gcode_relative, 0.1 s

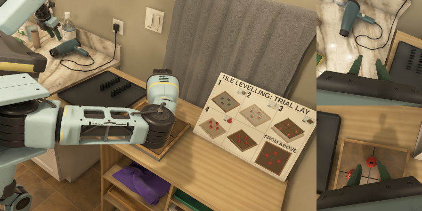R 639 -217 94, 31 18 -93, 52 -86 1, 44. L 539 446 217, 41 11 -90, 26 -97 0, 40. Base. Camera -92 -742 752, 66 48 -59, 66 -74 13

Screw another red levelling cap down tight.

T1 G91 G1 X-3.3 Y-1.5 Z5.4 A-0.9 B0.7 C9.7 S43.7
